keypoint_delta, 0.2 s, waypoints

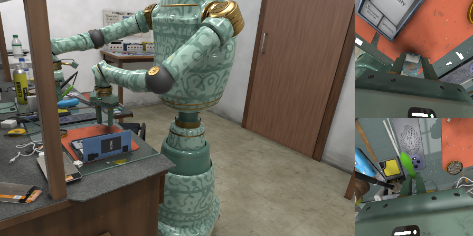R -490 335 1066, 6 100 5, 58 1 -82, 11. L -278 409 996, 0 100 0, -92 0 40, 45. Base. Camera 450, 2 35 94, 100 -6 0

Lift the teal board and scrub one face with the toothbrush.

R540507507482501470469501488 L500500502500501472501501525 B500500500
